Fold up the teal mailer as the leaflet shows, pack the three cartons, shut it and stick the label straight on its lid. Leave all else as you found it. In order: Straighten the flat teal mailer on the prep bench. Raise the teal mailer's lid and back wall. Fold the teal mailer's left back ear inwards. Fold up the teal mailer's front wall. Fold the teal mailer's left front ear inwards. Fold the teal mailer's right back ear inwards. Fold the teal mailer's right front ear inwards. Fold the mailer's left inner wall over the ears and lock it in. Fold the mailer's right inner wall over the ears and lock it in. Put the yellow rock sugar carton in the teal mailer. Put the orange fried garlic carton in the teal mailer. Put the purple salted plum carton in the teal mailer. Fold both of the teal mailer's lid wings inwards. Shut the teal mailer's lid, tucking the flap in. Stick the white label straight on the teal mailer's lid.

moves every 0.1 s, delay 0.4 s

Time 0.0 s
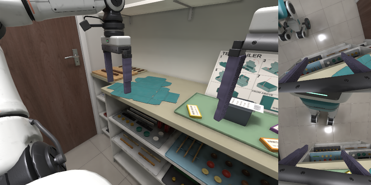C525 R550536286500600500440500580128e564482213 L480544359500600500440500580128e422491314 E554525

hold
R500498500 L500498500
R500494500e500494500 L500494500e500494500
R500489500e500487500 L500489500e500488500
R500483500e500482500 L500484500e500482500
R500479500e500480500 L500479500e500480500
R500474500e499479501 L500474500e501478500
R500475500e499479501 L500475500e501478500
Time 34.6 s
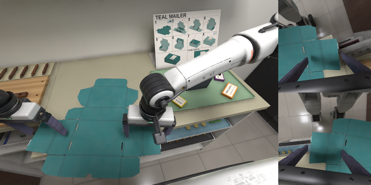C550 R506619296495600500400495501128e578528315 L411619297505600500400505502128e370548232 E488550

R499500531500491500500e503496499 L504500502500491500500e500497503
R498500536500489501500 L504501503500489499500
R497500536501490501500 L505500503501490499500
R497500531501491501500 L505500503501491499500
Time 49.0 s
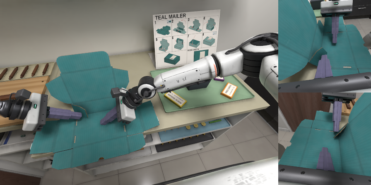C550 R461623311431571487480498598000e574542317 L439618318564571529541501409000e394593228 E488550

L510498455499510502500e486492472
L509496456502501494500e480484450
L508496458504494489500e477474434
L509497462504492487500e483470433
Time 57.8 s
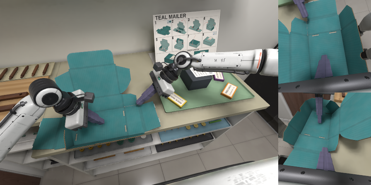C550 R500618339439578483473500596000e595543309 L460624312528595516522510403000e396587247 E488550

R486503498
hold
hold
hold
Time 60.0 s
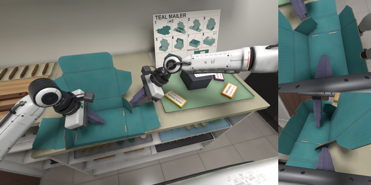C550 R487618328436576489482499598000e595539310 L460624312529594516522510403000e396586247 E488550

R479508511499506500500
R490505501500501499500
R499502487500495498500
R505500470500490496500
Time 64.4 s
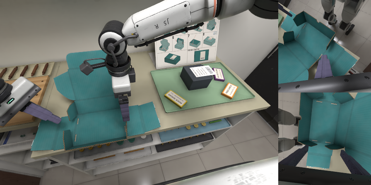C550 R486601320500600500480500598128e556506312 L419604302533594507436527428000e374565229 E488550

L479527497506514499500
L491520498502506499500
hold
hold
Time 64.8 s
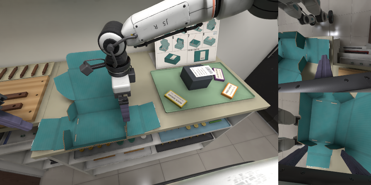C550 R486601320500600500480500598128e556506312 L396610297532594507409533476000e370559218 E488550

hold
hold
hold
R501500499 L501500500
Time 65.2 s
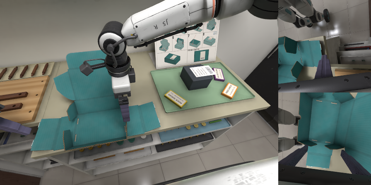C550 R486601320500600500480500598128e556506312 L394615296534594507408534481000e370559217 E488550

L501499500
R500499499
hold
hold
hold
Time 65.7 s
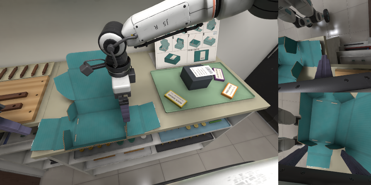C550 R486601320500600500480500598128e556506312 L394615296533594507408534481000e370559217 E488550

R500503495
R500507490
R501511490
R501514493500500500460
R500513497500500500460
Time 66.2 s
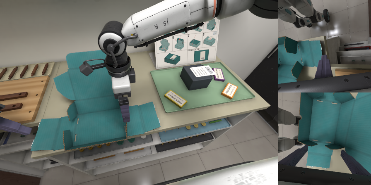C550 R486601319500600500480500598128e556506312 L394615296533594507408534481000e370559217 E488550

R500509498500500500460
R500509498
R501510498499500500460 L500501500
R501509498499500500460
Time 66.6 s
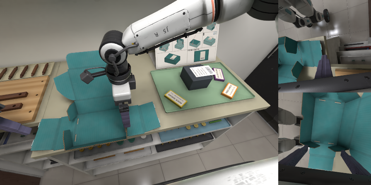C550 R486606316500600501480499598128e555507312 L394615296533594507408534481000e370559217 E488550

R501509498
R501511498
R501511498
R501508499
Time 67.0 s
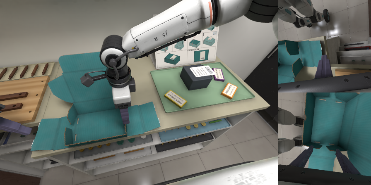C550 R486607315499600501480499598087e555508312 L394615296533594507408534481000e370559217 E488550

R501509499
hold
hold
L500506500500500501500
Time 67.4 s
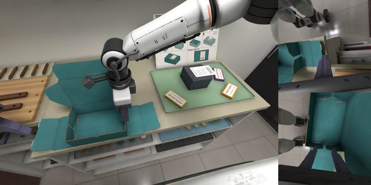C550 R486608315499600501480499598055e554509313 L394615296533594507408534481000e370559217 E488550

L499512500500500502500
L499519500499500503500
L499522500499500503500
L502515501
L507504502501500499500
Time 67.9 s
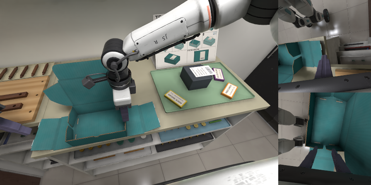C550 R486609315499600501480499598055e554509313 L394617296532594507408533481000e370560217 E488550

L513492503502500493500
L516484503502500488500
L521482505502500487500
L527485506502501488500
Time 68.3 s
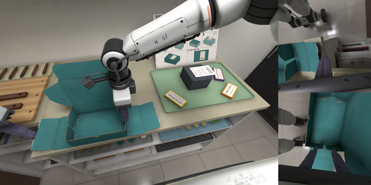C550 R486608315499600501480499598055e554509313 L395623296530595506407530481000e371562217 E488550

L529492507502500490500
L528500506502500491500
L518511504501500493500
L509518502500500495500
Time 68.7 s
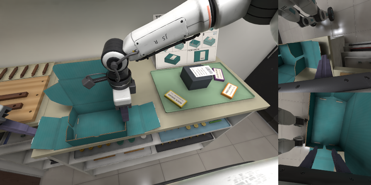C550 R486608315499600501480499598055e554509313 L402617298544589509413545482000e371562217 E488550

L504511501500500498500
L504499501
L508487502500500502500
L511479503499500504500
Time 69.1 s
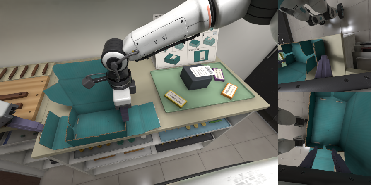C550 R486608315499600501480499598055e554509313 L412618300554583512418555483000e373566217 E488550

L511481503499500504500
L510486502
L506493501500500501500
hold
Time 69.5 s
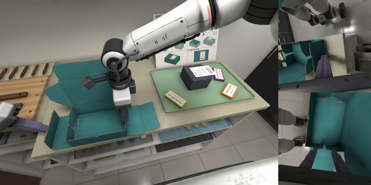C550 R486608315499600501480499598055e554509313 L414616300553584512418554483000e373565218 E488550

L501500501
hold
hold
L504497502500501500540
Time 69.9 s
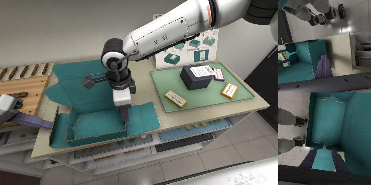C550 R486608315499600501480499598055e554509313 L417611300550586511416551483000e372565220 E488550

L509493503500501500540
L516488504500500500540
L522486505500500500540
L525491506500500497521
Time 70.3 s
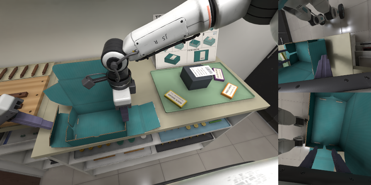C550 R486608315499600501480499598055e554509313 L417610301550586511416551483000e373565220 E488550

L525498506500500495500
L523502505501500495500
L521505504
L516510503499500505500
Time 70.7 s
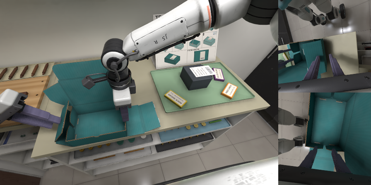C550 R486608315499600501480499598055e554509313 L425605302550586511416551484046e374567225 E488550

L510514503497500513500
L506516502496500520497
R502509499499500499490 L501517501495500524496
L497516501495500526500
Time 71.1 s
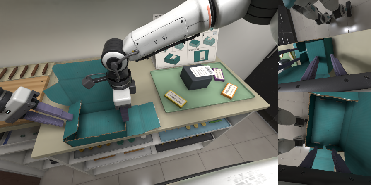C550 R486608315499600501480499598055e554509313 L435606304554583511418555484046e376570229 E488550

R502510499 L495515502495500526490e516495538
R502512500 L492514503495500524492e513487535
R501512500 L491514503496500521476e510484530
R501511500 L490509502497500515500e506487520
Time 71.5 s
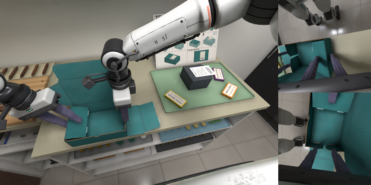C550 R486609315499600500480499598055e554509313 L437613305526597505405526481042e382571243 E488550

R502512500 L492506501498500509500e503492510
R503513500 Le499493503
L501505501500500500500
L501505501500500499500e496496498
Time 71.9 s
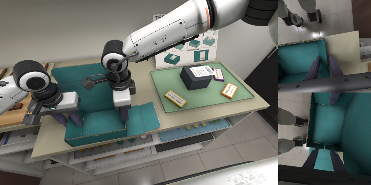C550 R486609315499600501480499598045e554509313 L434618305492600499402492480035e386565256 E488550

L501505501500500497500e494493497
L502505501501500495500e491493493
L502505501501500493500e491496490
L502508501500500495500
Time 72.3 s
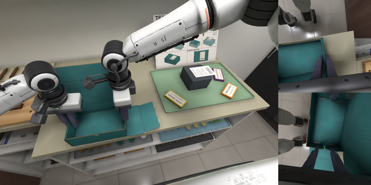C550 R486610315499600501480499598045e554509313 L432618306488599498403488480012e385563256 E488550

L501511501500500497500
L501514501
L501517501
L501514500
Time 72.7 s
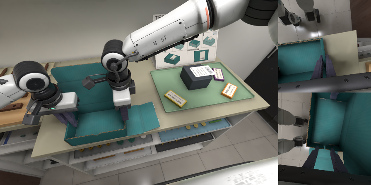C550 R486609315499600501480499598045e554509313 L433618306498600501402498480009e381560253 E488550

L502511500
hold
hold
hold
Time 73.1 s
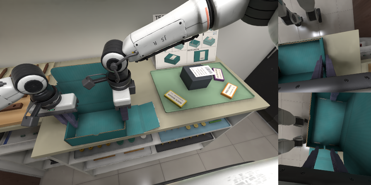C550 R486609315499600501480499598045e554509313 L432620306499600501402499480009e381561252 E488550

hold
R502507500499499499460
R502499500499500499460
R499487498499501501460
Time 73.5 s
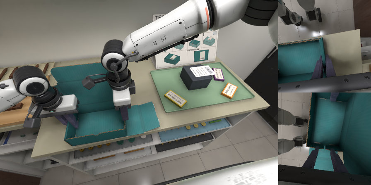C550 R486609315499600501480499598045e554509313 L432621306499600501402499480009e381561252 E488550

R494475496500502506500
R480479487500507520500e529488497
R469489479500511532476e539496498
R470494479499510531500
R476496483499508526500e520501498
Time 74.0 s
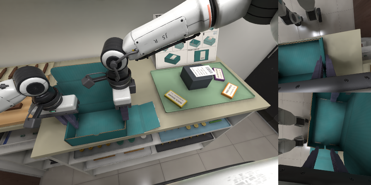C550 R486605314498600500481500598034e557506312 L433621306499600501402499480009e381561251 E488550

R479498485499507522500e514505500 L500504499
R480498483499507521500e521531508
R475499483499506522500e524563513
R467497486499506524500
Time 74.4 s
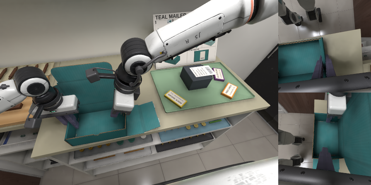C550 R474600306458591503496495600000e570505311 L433622306499600501402499480009e381561251 E488550

R460496487499506522500
R451497490500502516500e477553504
R446501494501498509500e460529504
R450508496500497503500e458516503
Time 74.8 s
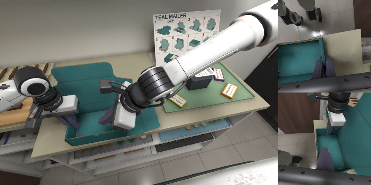C550 R464599298431572507507497600000e577528315 L433622306499600501402499480009e381561251 E488550

R461513497500497501500e463512500
R477516499e477512498
R491519500
R499518501
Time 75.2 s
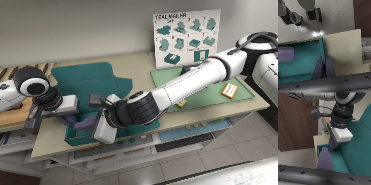C550 R443599294419558507509500600000e563544317 L433622306499600501402500480009e381561251 E488550

R502520501
R503524502
R505529502
R507530503
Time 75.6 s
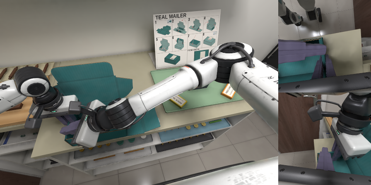C550 R434605293417556505506500600000e558550316 L433622306499600501402499480009e381561251 E488550

R508531504
hold
hold
R508533504
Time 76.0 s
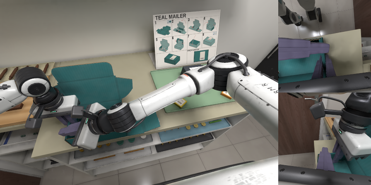C550 R432606293415552505505499600000e558555315 L433622306499600501402499480009e381561252 E488550

R509534504
hold
hold
hold
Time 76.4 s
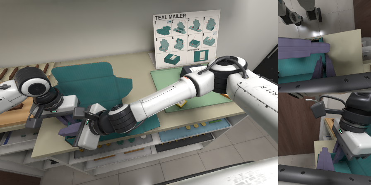C550 R432606293414551505505499600000e559556315 L433622306499600501402499480009e381561252 E488550

hold
hold
hold
hold
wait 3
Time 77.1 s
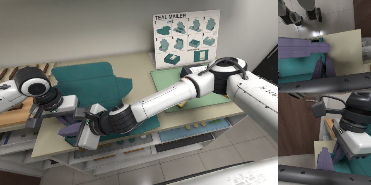C550 R432606293414550505505499600000e559556315 L433622306499600501402499480009e381561252 E488550

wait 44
L499501501500500500500
hold
hold
hold
hold
hold
hold
hold
L499501501500500500505
hold
hold
hold
hold
L499502502
R509534505
hold
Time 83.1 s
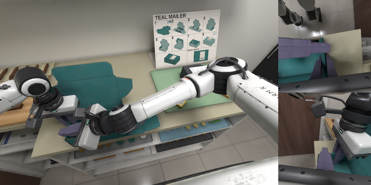C550 R432606293414550505505499600000e559556315 L433622306499600501402499480014e381561252 E488550

hold
hold
hold
L499502502
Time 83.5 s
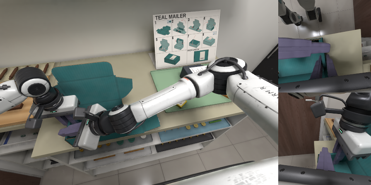C550 R432606293414550505505499600000e559556315 L433622306499600501402499480014e381561252 E488550

L498503503499500499500
hold
hold
hold
R509529505 L498502502500500500495
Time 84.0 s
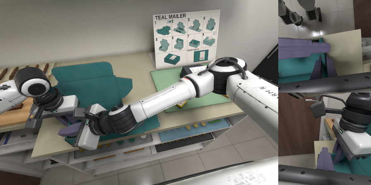C550 R432606293414550505505499600000e559556315 L433622306499600501402499480014e381562252 E488550

R509524505
R509513504
R508504504 L499501501
R506502504e496482504
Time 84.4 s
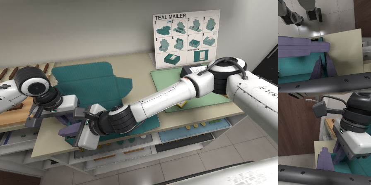C550 R432606293414551505505499600000e559556315 L433622307500600501402500480014e381562252 E488550

R505504503
R506511503
R507517504
R509524504
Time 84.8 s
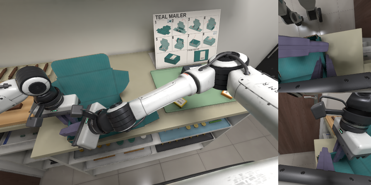C550 R434605292417555505506500600000e558551315 L433622306500600500402500479011e382561252 E488550

R510529504
R510532505e504515496
R510535505e503515496
Re500510497
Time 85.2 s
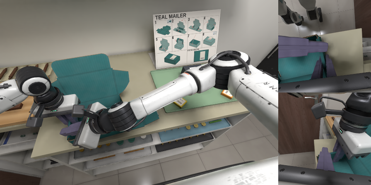C550 R433606293415553505505499600000e559554315 L433623307500600501402500479011e382562252 E488550

hold
hold
R509531505
R508525504
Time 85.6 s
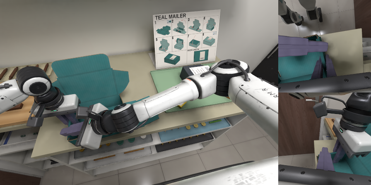C550 R433606293414550504504499600000e561559314 L433623307500600500402500479011e381562252 E488550

R505515503
R503503502
R506487502e494471507
R514473502e505466507
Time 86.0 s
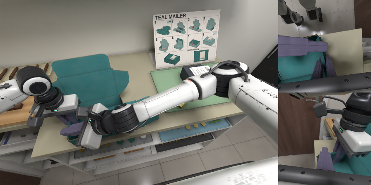C550 R433606293414551505505499600000e561558314 L433622307500600500402500479010e382562252 E488550

R534477503500503498500e529478503
R552490506500504498540e549487498
R559499510500502492540e548472497
R556503514501499484540e534451498
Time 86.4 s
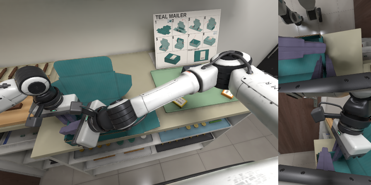C550 R437600293418557506507500600000e561549316 L432622306500600500402500479009e382561251 E488550

R544506516501496478540e510433498
R533507518501493474540e491434498
R529506520501492473540e483458497
R532506524500490467540e478481501
